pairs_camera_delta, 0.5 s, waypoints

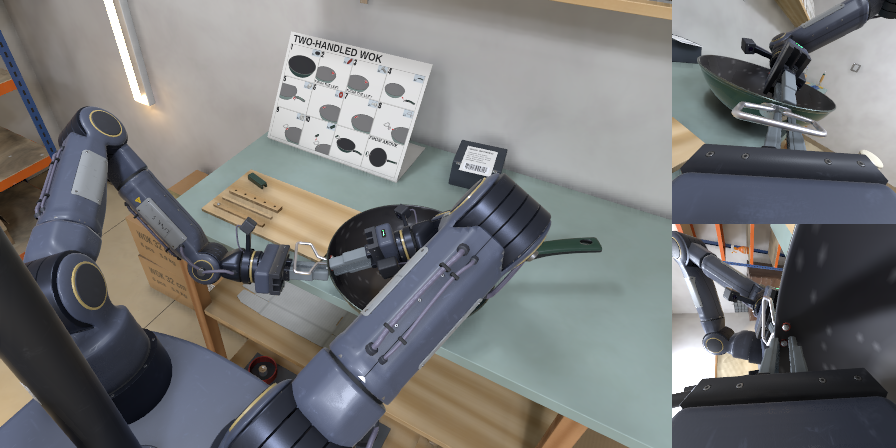R 4 80 899, -94 29 20, 34 57 75, 13. L -26 93 908, 100 7 -6, -9 45 -89, 7. Base. Camera 746, 0 -74 -67

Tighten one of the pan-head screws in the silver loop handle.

R: position x=+3 y=+0 z=-1 rotation rx=+62.6 ry=-19.7 rz=-13.5 | L: position x=+0 y=+0 z=+0 rotation rx=+0.0 ry=+0.0 rz=+0.0 grip=-2 | base forward=+0 left=+0 turn_left=+0.0
